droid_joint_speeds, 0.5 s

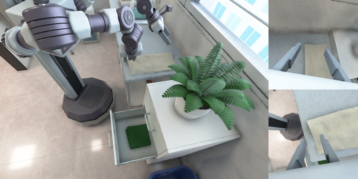R joints 120 13 -115 90 -52 43 -123, 494 17 455, -19 32 -93, 86 50 0, 42. L joints 127 20 -116 94 -72 -9 -5, 672 175 540, 65 18 -74, 26 -97 -1, 76. Torso joints 538. Camera 694 -490 962, -17 53 -83, 94 33 2

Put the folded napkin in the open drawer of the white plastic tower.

[-0.13, -0.01, -0.05, 0.02, 0.06, -0.16, -0.02, 0.59, 0.00, 0.00, 0.00, 0.00, 0.00, 0.00, 0.00, 0.27, 0.000]
